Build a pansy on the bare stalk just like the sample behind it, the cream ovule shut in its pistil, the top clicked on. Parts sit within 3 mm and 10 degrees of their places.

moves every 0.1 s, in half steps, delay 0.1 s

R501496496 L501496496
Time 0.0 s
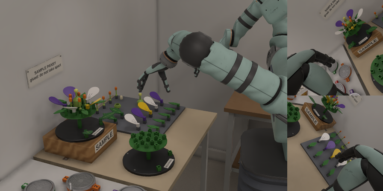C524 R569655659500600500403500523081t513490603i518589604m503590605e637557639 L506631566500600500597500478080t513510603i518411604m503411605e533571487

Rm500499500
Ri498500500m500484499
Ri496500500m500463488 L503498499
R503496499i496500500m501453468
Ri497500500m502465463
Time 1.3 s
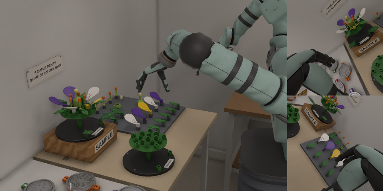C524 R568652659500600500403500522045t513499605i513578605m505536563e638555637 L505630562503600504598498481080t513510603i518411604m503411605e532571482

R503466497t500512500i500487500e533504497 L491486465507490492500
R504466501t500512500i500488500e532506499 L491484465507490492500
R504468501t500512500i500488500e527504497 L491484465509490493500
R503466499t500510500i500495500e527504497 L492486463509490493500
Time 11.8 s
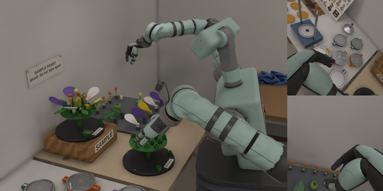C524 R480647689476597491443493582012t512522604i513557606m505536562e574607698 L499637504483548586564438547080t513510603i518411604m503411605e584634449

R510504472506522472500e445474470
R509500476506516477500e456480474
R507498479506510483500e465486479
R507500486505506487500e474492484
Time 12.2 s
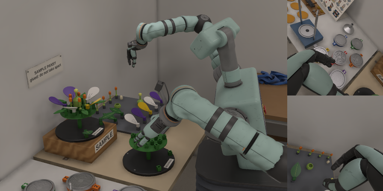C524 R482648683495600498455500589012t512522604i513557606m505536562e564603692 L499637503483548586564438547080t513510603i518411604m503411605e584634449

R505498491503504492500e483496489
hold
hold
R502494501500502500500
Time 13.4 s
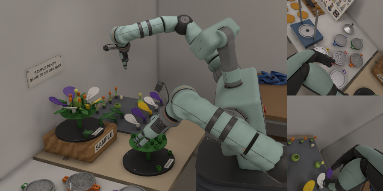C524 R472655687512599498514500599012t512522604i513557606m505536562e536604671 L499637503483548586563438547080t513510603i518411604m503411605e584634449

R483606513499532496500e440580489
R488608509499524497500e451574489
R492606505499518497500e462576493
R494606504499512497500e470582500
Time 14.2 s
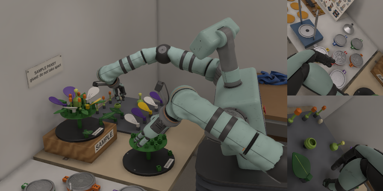C524 R467703689517598493542500591012t512522604i513557606m505536562e520635669 L499637503483548586564438547080t513510603i518411604m503411605e584635449

R503524499
hold
R504496501
hold
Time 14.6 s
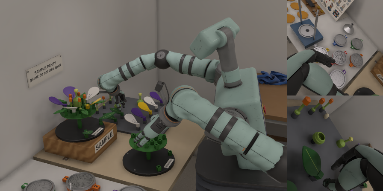C524 R467708689516598493543500591012t512522604i513557606m505536562e520637669 L499637503483548586564438547080t513510603i518411604m503411605e584635449

hold
hold
R501516503
R499536502500498500500
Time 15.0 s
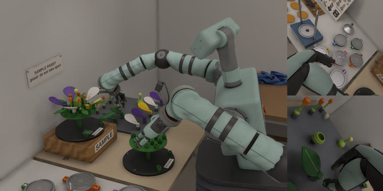C524 R467709690516598493542500591012t512522604i513557606m505536562e520639669 L499637503483548586564438547080t513510603i518411604m503411605e584634449

R501538503
R502530501
R503514499
R504502499
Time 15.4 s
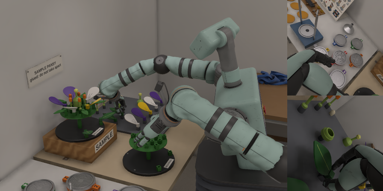C524 R466716690516598493542500591012t512522604i513557606m505536562e519644668 L499637503483548586564438547080t513510603i518411604m503411605e584635449

hold
hold
Rt500502500i500496500
Rt500505500i500494500
Ri500494500
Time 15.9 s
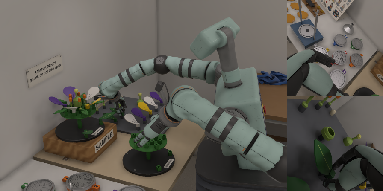C524 R466716690516598493542500591011t512523604i513555606m505536562e519644668 L499637503483548586564438547080t513510603i518411604m503411605e584635449

Rt500504500i501494500
Rt500504500i501494500
hold
Rt500501500i500496499
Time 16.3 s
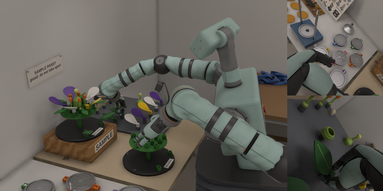C524 R466716690516598493542500591003t513527605i513550606m505536562e519643668 L499637503483548586564438547080t513510603i518411604m503411605e584635449

Rt501503499i501494498m500500498
R502496501m500500497
R502484501
R503466499t500504499m500500497
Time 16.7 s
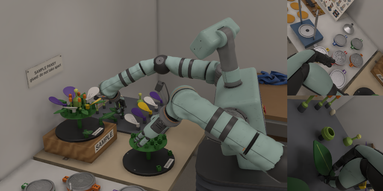C524 R466716690516598493542500591003t513527604i514548606m505536560e519643668 L499637503483548586564438547080t513510603i518411604m503411605e584635449

R503440499
R503418499i500496499
R505398498500498500500
R509388486500492500500
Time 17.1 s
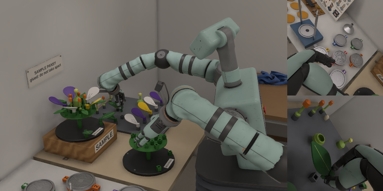C524 R466701689516598493541500591003t513527604i513548606m505536558e522632670 L499637503483548586564438547080t513510603i518411604m503411605e584635449

R520402456500474500500
R532422424499454502500
R538442405499444502500
R543458394500438500500
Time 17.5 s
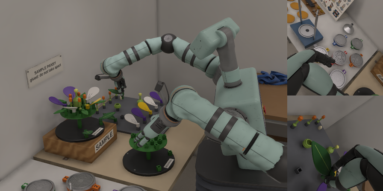C524 R471682677515599497517500599003t513527604i513548606m505536558e531614673 L499637503483548586564438546080t513510603i518411604m503411605e584635449

R542470390500434500500
R543476388497434501500
R545482389497434501500
R545486389497432501500
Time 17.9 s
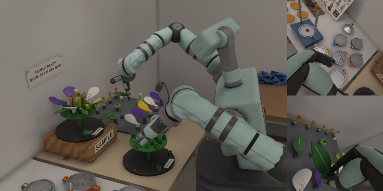C524 R480676653513599505467499595003t513527604i513548606m505536558e536605674 L499637503483548586564438546080t513510603i518411604m503411605e584634449

R545490387497432501500
R545494387496432501500
R545498387496432501500
R545500387496432501500
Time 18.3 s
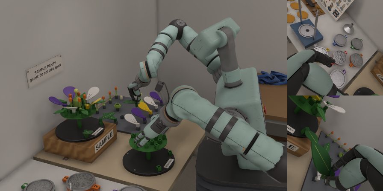C524 R489674628507599510424499565003t513527604i513548606m505536558e535603670 L499637503483548586564438546080t513510603i518411604m503411605e584634449

R547504387496432499500e471518475
R547508387496432499500
R545512389496432499500
R545516389494432500500
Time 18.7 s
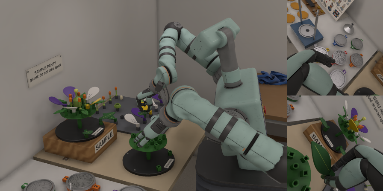C524 R499675603502599512402499519003t513527604i513548606m505536558e528606662 L499637503483548586564438547080t513510603i518411604m503411605e584635449

R544526390494434498500
R543536394496436499500
R536556413494446498500
R528580436494458498500e455598467
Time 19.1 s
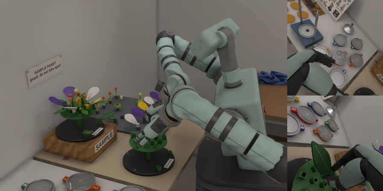C524 R507682580497599510404500471003t513527604i513548606m505536558e519617652 L499637503483548586564438547080t513510603i518411604m503411605e584635449

R517600466496476499500e463606474
R509604488
R505588498
R504560499
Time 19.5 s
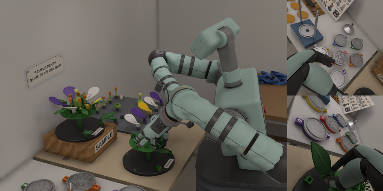C524 R510704573497600508409500458003t513527604i513548606m505536558e513637648 L499637503483548586564438547080t513510603i518411604m503411605e584634449

R504530501
hold
hold
hold
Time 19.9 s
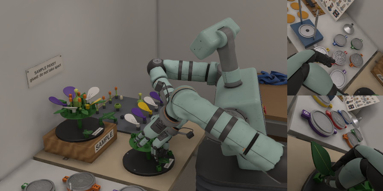C524 R510710573497600507409500458003t513527604i513548606m505536558e512641647 L499637503483548586564438547080t513510603i518411604m503411605e584634449

hold
hold
hold
R501498503
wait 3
R497502501500504500500
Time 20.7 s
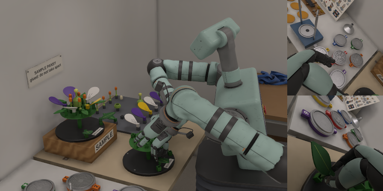C524 R510710573497600507409500458003t513527604i513548606m505536558e512641648 L499637503483548586564438547080t513510603i518411604m503411605e584634449

R496510501500506500500
R497516501499504502500
R501518503
R504518501
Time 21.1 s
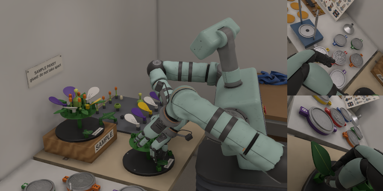C524 R509713573496600507408500460003t513527604i513548606m505536558e512644647 L499637503483548586564438547080t513510603i518411604m503411605e584634449

R504516501
R502510501
hold
hold
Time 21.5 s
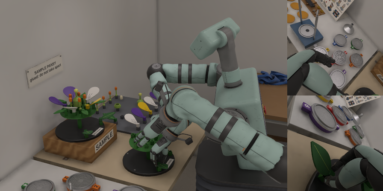C524 R509716573496600507408499460003t512527604i513548606m505536558e512646647 L499637503483548586564438547080t513510603i518411604m503411605e584634449

hold
Rt500502499i500499499
Rt500499500i500499500
Ri500501500
Rt500498500i500502500
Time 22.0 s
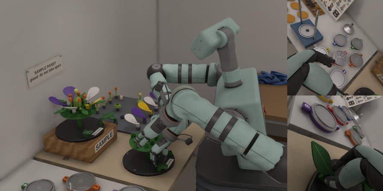C524 R509716573496600507408499460004t512526604i513549606m505536558e512646647 L499637503483548586564438547080t513510603i518411604m503411605e584634449

Rt500498500i500503500
Rt500497500
Rt500494500i499508500m500500502
Rt500497500
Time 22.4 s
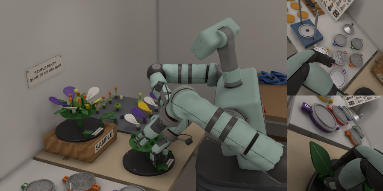C524 R509716573496600507408499460008t512523604i513551606m505536558e512646647 L499637503483548586564438547080t513510603i518411604m503411605e584634449

Rm500500502
Rm500500502
Rm500500502
Rm500500502
hold
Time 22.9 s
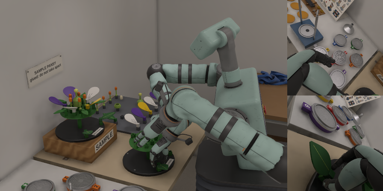C524 R509716573496600507408499460014t512521604i512558606m505536562e512646647 L499637503483548586564438547080t513510603i518411604m503411605e584634449

hold
R502488501
R502476501
R501454503
R501428503
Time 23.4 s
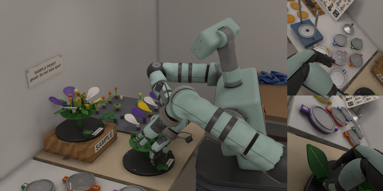C524 R509711573496600507408499460014t512521604i512558606m505536562e512642647 L499637503483548586564438547080t513510603i518411604m503411605e584634449

R502406505
R498392512501498498500
R486402533501494498500
R470424566498486499500
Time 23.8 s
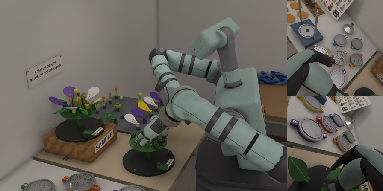C524 R507690577497600507409500458014t512521604i512558606m505536562e517626655 L499637503483547586564438546080t513510603i518411604m503411605e584634449

R458448593498482499500
R452466604498480499500
R452480604498478499500
R449486605499478497500
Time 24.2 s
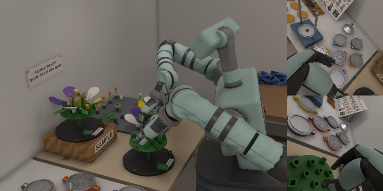C524 R497682598497600504417499445014t512521604i512558606m505536562e531630682 L499637504483548586564438546080t513510603i518411604m503411605e584635449

R449490605499478497500
R451494606500478500500
R451500606500478500500
R449504605500478500500
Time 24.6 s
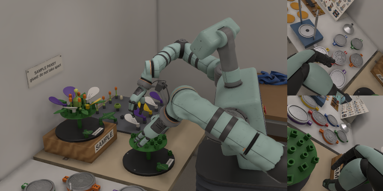C524 R485681622498600502427500432014t512521604i512558606m505536562e546635697 L499637503483548586564438546080t513510603i518411604m503411605e584635449

R449510605500478500500
R450514603501478498500
R453518602501478498500
R453524602500478500500
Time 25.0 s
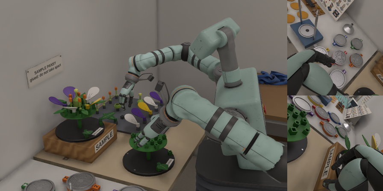C524 R474684645499600501439500421014t512521604i512558606m505536562e550641700 L499637504483548586564438547080t513510603i518411604m503411605e584635449

R454532598500478500500
R455542594500480500500
R459554585503482499500
R463568572503484499500
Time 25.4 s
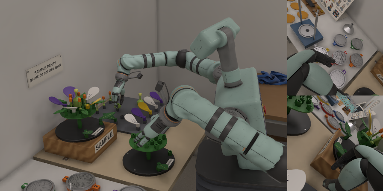C524 R463694666500600499452500412014t512521604i512558606m505536562e544650697 L499637504483548586564438547080t513510603i518411604m503411605e584635449

R475570553502488501500
R488560528502492501500
R497538509
R502514501
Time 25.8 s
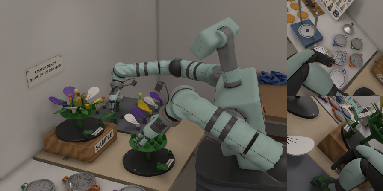C524 R459707674501600499458499409014t512521604i512558606m505536562e539658692 L499637504483548586564438547080t513510603i518411604m503411605e584635449

hold
hold
hold
hold
hold
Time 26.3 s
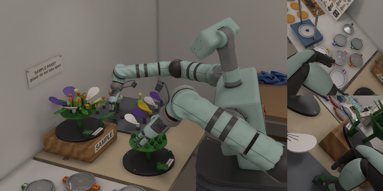C524 R459708674501600500458500409014t512521604i512558606m505536562e539658692 L499637504483548586564438547080t513510603i518411604m503411605e584635449

R501496498
hold
R503496499
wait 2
R503516499
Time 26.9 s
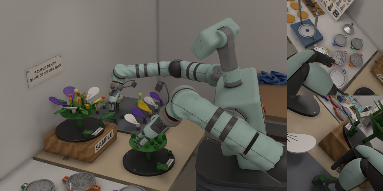C524 R459708674500600500458500409014t512521604i512558606m505536562e539658692 L499637504483548586564438547080t513510603i518411604m503411605e584635449

R502534501
R500536500501500503500
R501530498
R503516499
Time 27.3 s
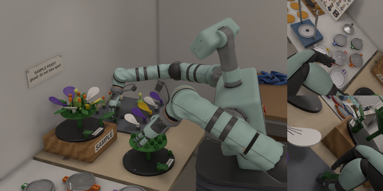C524 R459715673500600500457500409014t512521604i512558606m505536562e538662691 L499637504483548586564438547080t513510603i518411604m503411605e584635449

hold
hold
hold
Rt501505500i501493499
hold
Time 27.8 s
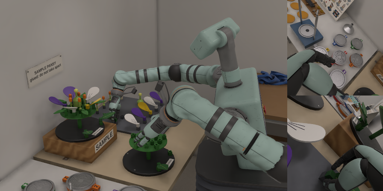C524 R459716673500600500458500409013t512521604i513558606m505536562e538662691 L499637504483548586564438547080t513510603i518411604m503411605e584635449

Ri500494500
Rt500504500i500496500
Rt500504500i500496500
Rt500504500i501495500
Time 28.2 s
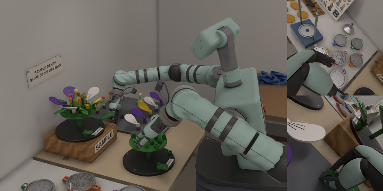C524 R459716673500600500458500409005t513526604i513551605m505536562e538662691 L499637504483548586564438547080t513510603i518411604m503411605e584635449

Rt500501499i500498499
Rt500503499i500496499m500500498
R502490501m500500497e494490498
R502478501t500506499i501495499
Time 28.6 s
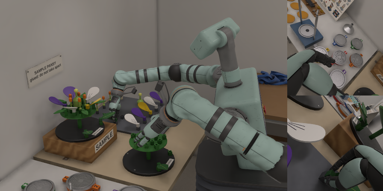C524 R459716673500600500458500409004t513527604i513549606m505536561e538661691 L499637504483548586564438547080t513510603i518411604m503411605e584635449

R502462501500500500500m500500497
R504448499
R504428499
R503406499
